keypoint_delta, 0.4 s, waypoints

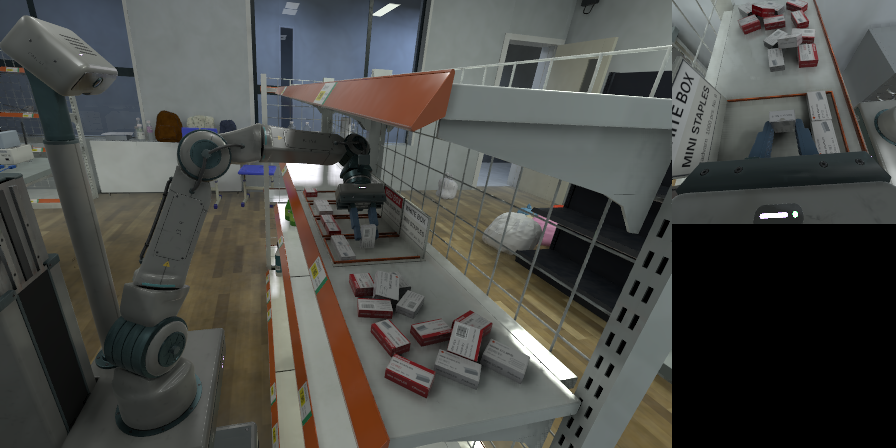R 85 292 664, 16 71 -69, -98 0 -22, 30. Base. Camera 1280, 2 38 93, 100 -5 0

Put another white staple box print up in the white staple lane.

R502464464529531583551550584 B500500500
